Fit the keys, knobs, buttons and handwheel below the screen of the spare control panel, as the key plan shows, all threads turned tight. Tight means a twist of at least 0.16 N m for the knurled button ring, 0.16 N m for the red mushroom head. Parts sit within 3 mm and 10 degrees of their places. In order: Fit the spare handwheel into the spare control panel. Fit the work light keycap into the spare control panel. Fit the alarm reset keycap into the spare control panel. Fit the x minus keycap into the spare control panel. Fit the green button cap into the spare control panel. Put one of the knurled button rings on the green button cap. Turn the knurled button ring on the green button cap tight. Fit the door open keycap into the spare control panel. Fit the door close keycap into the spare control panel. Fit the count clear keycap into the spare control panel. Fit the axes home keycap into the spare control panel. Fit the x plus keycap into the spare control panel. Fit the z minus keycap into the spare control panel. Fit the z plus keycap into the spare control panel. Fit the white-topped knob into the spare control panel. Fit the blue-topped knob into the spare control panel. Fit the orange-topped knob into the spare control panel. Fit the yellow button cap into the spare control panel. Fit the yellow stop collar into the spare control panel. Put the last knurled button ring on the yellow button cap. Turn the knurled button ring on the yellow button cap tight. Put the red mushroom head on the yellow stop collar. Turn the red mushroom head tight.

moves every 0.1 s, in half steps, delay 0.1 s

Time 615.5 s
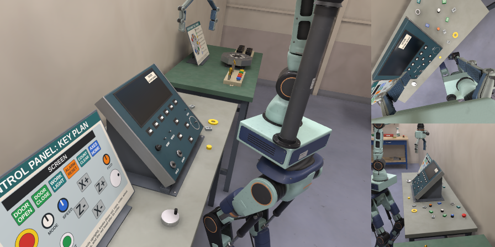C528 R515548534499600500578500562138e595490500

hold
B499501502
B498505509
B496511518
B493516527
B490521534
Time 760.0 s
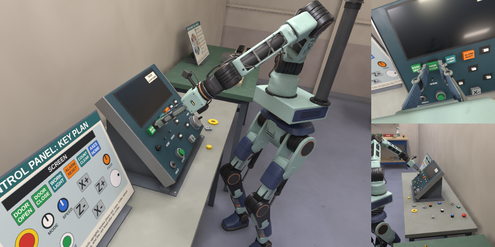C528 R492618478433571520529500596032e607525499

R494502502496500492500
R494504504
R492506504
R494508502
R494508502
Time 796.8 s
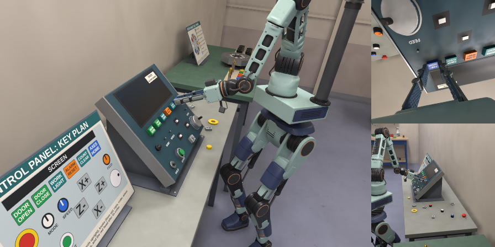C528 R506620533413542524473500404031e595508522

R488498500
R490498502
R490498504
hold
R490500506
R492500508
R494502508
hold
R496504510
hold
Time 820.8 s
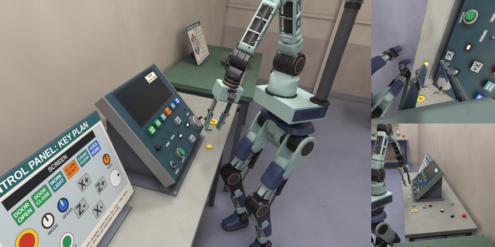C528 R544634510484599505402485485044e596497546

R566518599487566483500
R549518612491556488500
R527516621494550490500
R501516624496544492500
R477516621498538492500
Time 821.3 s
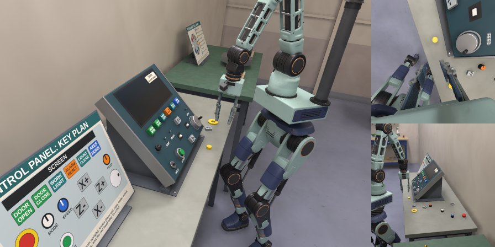C528 R554638540496600500407497537044e598494559

R457516618500534494500
R437518610500528496500
R424520601502526498500
R416522591502524500500
R417522575502522500500
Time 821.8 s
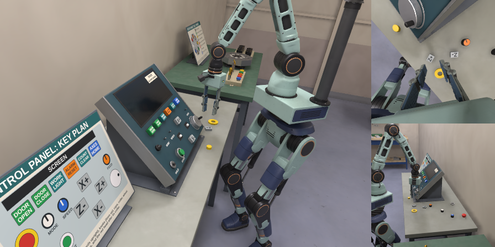C528 R539643567500600499420501560044e587497566

R430524555502520500500
R448530536502516502500
R473538517502510502500
R492536504
R500520498
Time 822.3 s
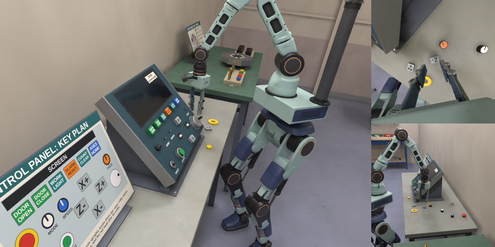C528 R526651578501600499429501571044e571506571

hold
hold
R500500500
hold
hold
R496510502
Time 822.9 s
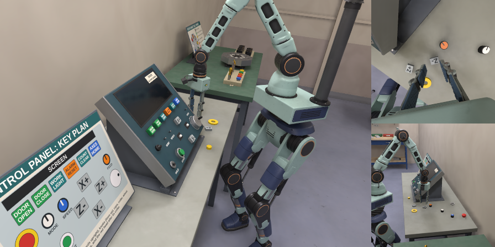C528 R526653578500600500429500571044e570507571

R494520504
R492532504
R494536504
R496536502
R500530502502500500500
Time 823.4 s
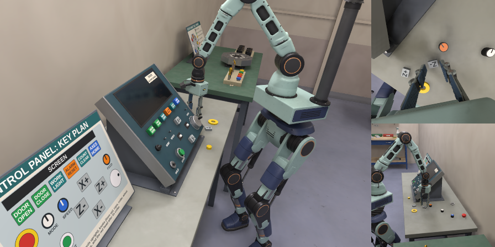C528 R524660579500600500429500571044e565511572

R500520500
R500512500500500500478
hold
hold
hold
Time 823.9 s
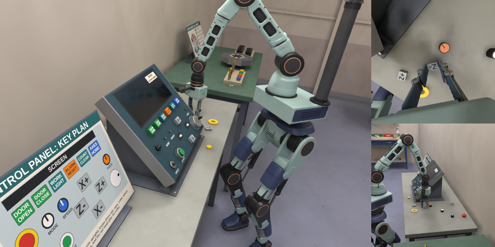C528 R524664579501600500429500571032e561515572

hold
hold
hold
hold
R500482500
R504464498500498500500
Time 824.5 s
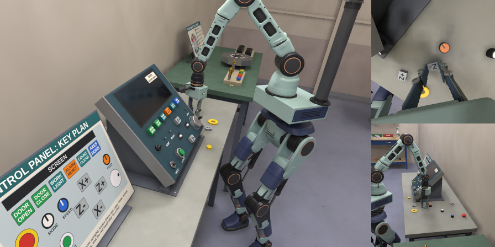C528 R524663579501600500429500571032e562514572

R525456487500490500500
R549456474500482500500
R568452455500478500500
R581450439500478500500
R581454425500476500500
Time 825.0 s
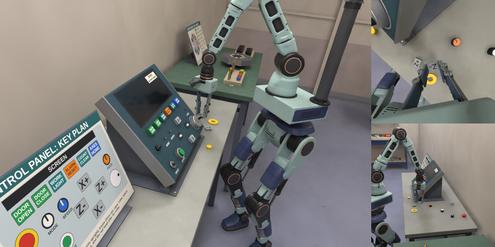C528 R538650569499600500419499559032e578501568

R574458415500474500500
R558460404500472500500
R544462396502470500500
R529468387502468502500
R513474382502466504500
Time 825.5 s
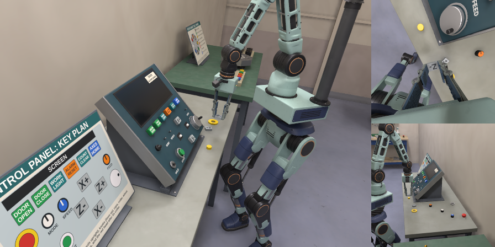C528 R553639543496600502406496535032e597494559

R493478382502464504500
R477482381502460506500
R461488386504456508500
R449488388508452510500e480522443
R440490399511444514500
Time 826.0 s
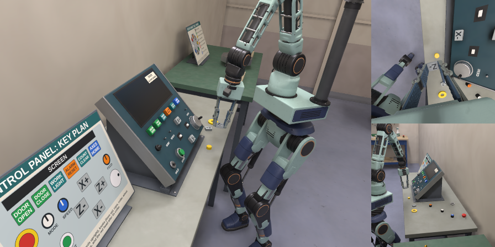C528 R548635515490599504401490500032e596496550

R438490411515438521500
R449490436515440521500
R466488463515450519500
R479488483515460517500
R490490496513470515500
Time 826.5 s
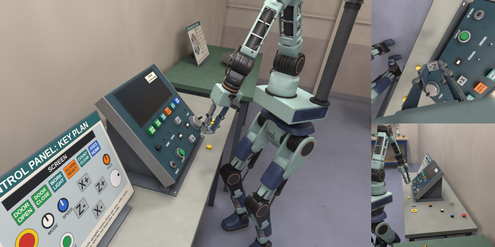C528 R535632497471595509416479450032e594501537

R494492500513472513500
R496490502515472513500
R498490502517472513500
R498490502517472513500
R494492500517474513500
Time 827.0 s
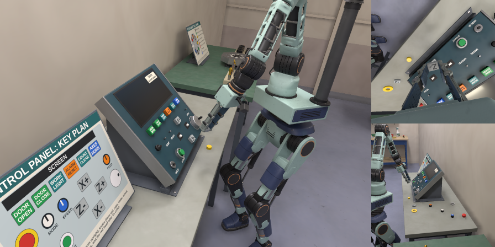C528 R534629497457590512436479426032e598501535

R488494498519474515500
R468498489527470519500
R451504480533464523500
R437514473533466521500
R435522477527472519500
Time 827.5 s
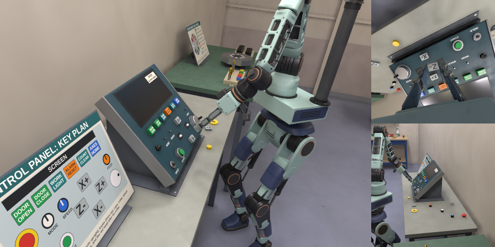C528 R526629494439577517463492408032e600504526

R444528492517484513500
R462530502
R482518505
hold
R500500502
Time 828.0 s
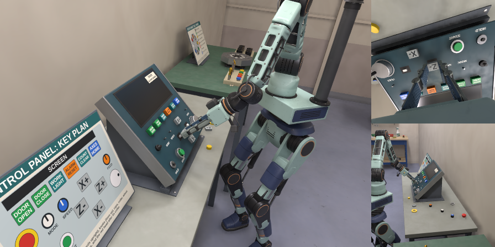C528 R515635492432571519472499404032e596513516

hold
hold
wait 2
R500504500
R498506502500500498500
R494506502
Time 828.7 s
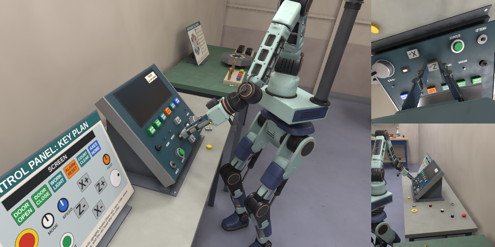C528 R515635492432571519472499404032e595513516

R492506502
R494508502
R494508502
R492508502
R492508502
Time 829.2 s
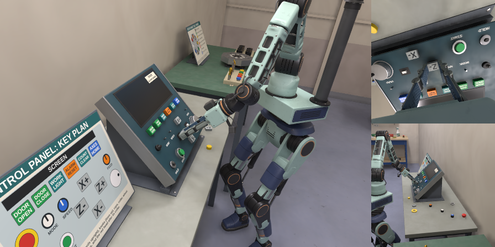C528 R513637493432571519472499404032e594514515

R492508504
R492510504
R490512504
R490512504
R488514504
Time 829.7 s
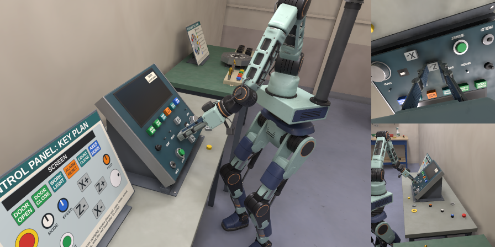C528 R512639493432571519472499404032e593516514

R498502500500500500500
R498502500500500498500
hold
hold
hold
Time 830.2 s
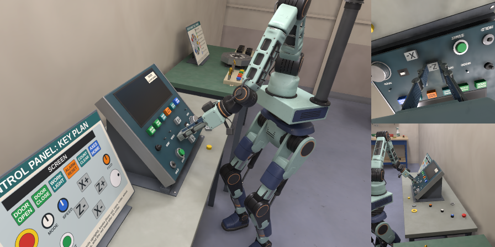C528 R512639493432571520472499404032e593516514

hold
R500500500498500498500
R504498500
R504496500
hold
hold
R502498500500500500500
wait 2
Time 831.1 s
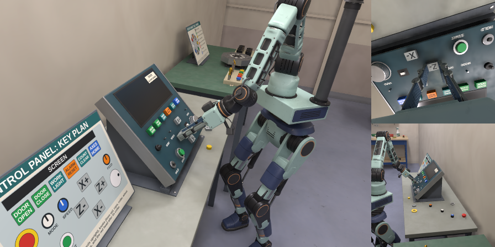C528 R512639493432571519472499404032e593516514

hold
R500500500
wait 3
R500500500500500500510
hold
hold
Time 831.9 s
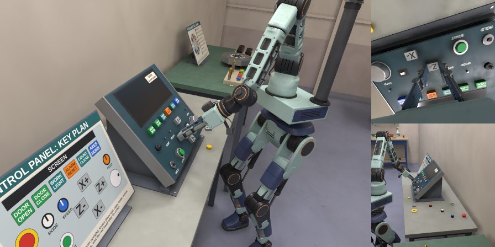C528 R512639493432571519472499404032e593516514

hold
R504496500
R518482495
R534470493496504498495
R554472504484514493500
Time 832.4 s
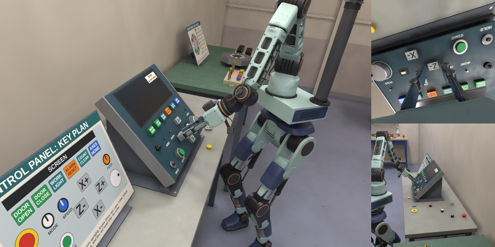C528 R513637493432571519472499404042e594514515

R569482521473528487500
R585488534461542480500
R585494538455552478500
R561498529459552478500
R533500513467546481500
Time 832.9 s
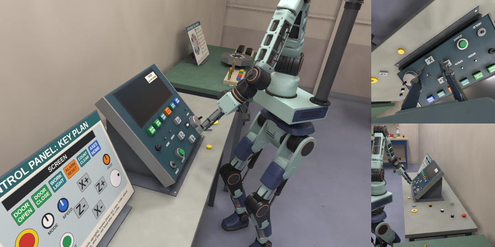C528 R534632499449585514440477423037e601501532

R514502503477538485500
R504502500482532489500
R502502500486528489500
R502502500486526489500
R502502500486526491500
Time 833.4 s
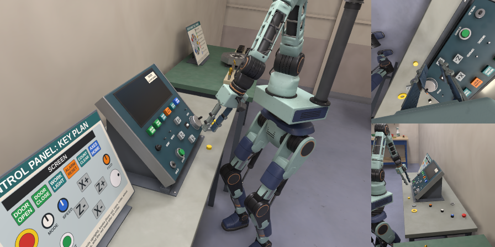C528 R537632500464593510417473452037e598500537

R502500498486528491500
R502502500488528492500
R504504502488530492500
R508504506486538489500
R513506515485550487500
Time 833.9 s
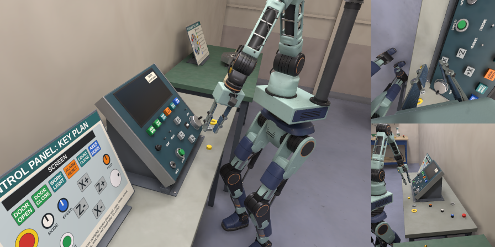C528 R538632500473596508406476476037e595500539

R529510533481568485500
R544516556479582483500
R555518582483584483500
R558520602487582485500
R549520612491572488500
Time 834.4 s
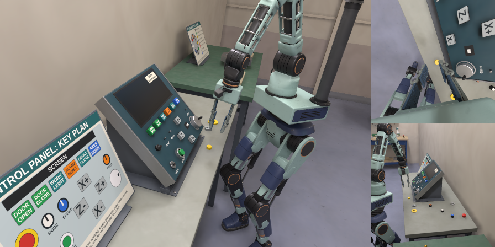C528 R547636512490599503410490542037e595497546

R537522620494566490500
R515522621498560492500
R497522620500556494500
R473522609500550496500
R458524596500546498500
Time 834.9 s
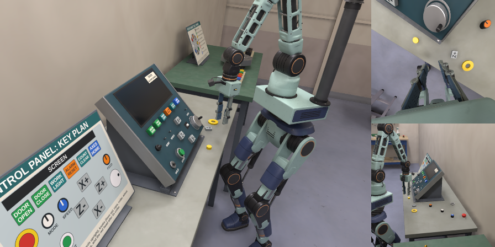C528 R554642544499600499451500587037e595495557

R455526570502540498500
R462530542502532498500
R477536519502518500500
R492538506
R502524498
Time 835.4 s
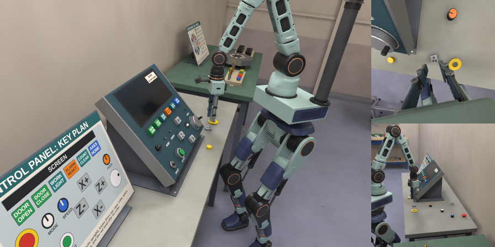C528 R544650561501600499482501598037e581501561

R502508498
hold
hold
hold
R498510502
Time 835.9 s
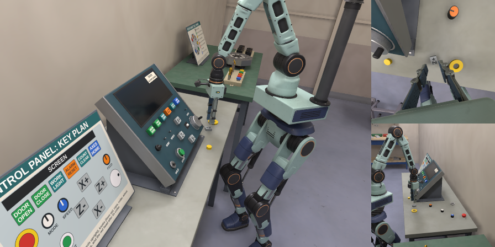C528 R544653561501600500482501598037e578502560

R496520504
R496530504
R496536504502502502500
R498536502
R500532500
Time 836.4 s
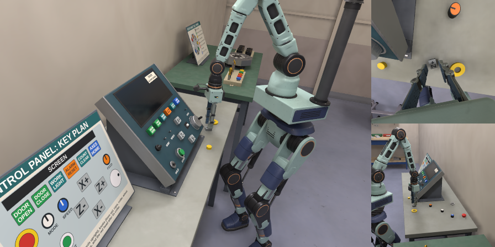C528 R543660562500600500483500599037e572506560

R500520500
R500510502500500500477
R500504500
hold
hold
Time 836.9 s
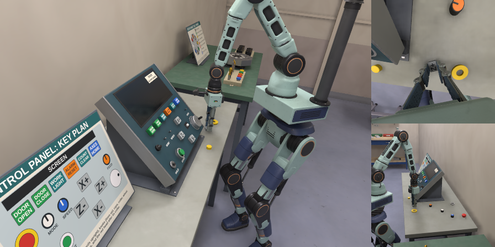C528 R543664562500600501483500599024e568510560

hold
hold
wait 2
R500480500498496500500
R504456496498490500500
R521436481500466500500
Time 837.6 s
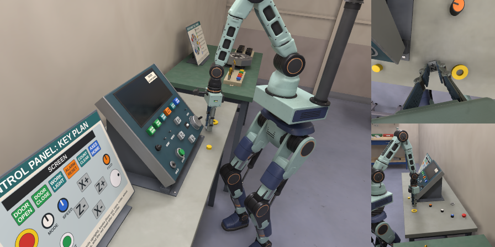C528 R543661562500600500481500598023e572506561

R538426460502442500500
R545424434502424502500
R544432414502414502500
R530450399504408502500
R516470395504404502500
